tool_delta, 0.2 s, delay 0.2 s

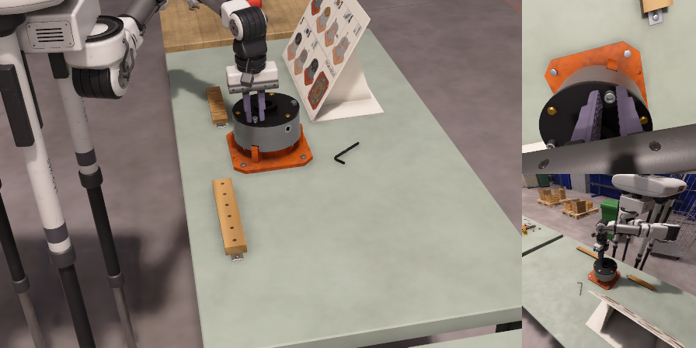R -67 845 1535, 0 100 0, -99 0 -14, 18. Base. Camera 976, -3 55 84, 100 6 0

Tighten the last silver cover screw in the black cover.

R500500500500500392500 B500500500
